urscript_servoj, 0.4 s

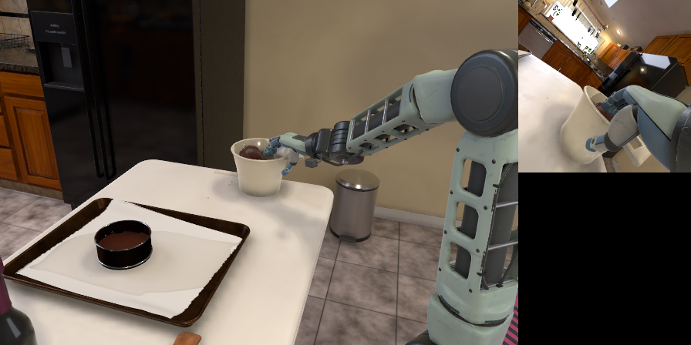R joints 83 0 -14 126 113 30 -127, 294 -638 111, 21 -50 -84, 31 -79 54, 55, tips 13 5 105, 18 73 106, 4 72 106, -10 69 103, -23 75 92. Camera 810 227 554, -43 -80 -43, -89 46 3
servoj([1.4530, -0.0072, -0.2429, 2.2044, 1.9783, 0.5190, -2.2156])
rq_move(82)
set_thumb([0.013, 0.005, 0.105])
set_index([0.018, 0.073, 0.106])
set_middle([0.004, 0.072, 0.106])
set_ring([-0.010, 0.069, 0.103])
set_little([-0.023, 0.075, 0.092])

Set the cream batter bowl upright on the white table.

servoj([1.4400, -0.1239, -0.2567, 2.1654, 1.6865, 0.4634, -1.9133])
rq_move(61)
set_thumb([0.013, 0.002, 0.105])
set_index([0.018, 0.077, 0.106])
set_middle([0.004, 0.076, 0.105])
set_ring([-0.011, 0.076, 0.103])
set_little([-0.024, 0.079, 0.090])
